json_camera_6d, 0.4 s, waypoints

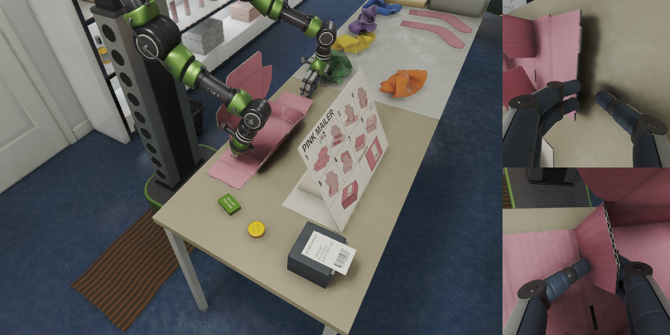R -36 -70 1187, -5 11 99, 57 -81 12, 0, tips 0 -3 142, 12 10 149, -12 11 148. L 227 -305 1379, -40 89 22, 46 -1 89, 17, tips 0 20 146, 12 -15 146, -12 -15 146. Base. Camera 1597, -5 -68 -73
{"right": {"position": [-0.036, -0.070, 1.187], "rotation": [-0.822, -0.569, 0.024, 0.568, -0.814, 0.121], "gripper": 0.000, "thumb": [0.000, -0.003, 0.142], "index": [0.012, 0.010, 0.149], "middle": [-0.012, 0.011, 0.148]}, "left": {"position": [0.227, -0.305, 1.379], "rotation": [-0.789, -0.461, 0.406, 0.463, -0.012, 0.886], "gripper": 0.017, "thumb": [0.000, 0.020, 0.146], "index": [0.012, -0.015, 0.146], "middle": [-0.012, -0.015, 0.146]}, "base": [0.000, 0.000, 0.000]}

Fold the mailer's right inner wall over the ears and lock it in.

{"right": {"position": [-0.034, -0.072, 1.184], "rotation": [-0.821, -0.571, 0.028, 0.570, -0.814, 0.116], "gripper": 0.000, "thumb": [0.000, -0.002, 0.142], "index": [0.012, -0.003, 0.144], "middle": [-0.012, 0.003, 0.145]}, "left": {"position": [0.229, -0.312, 1.381], "rotation": [-0.794, -0.458, 0.399, 0.452, -0.007, 0.892], "gripper": 0.037, "thumb": [0.000, 0.038, 0.149], "index": [0.012, -0.015, 0.146], "middle": [-0.012, -0.015, 0.146]}, "base": [0.000, 0.000, 0.001]}
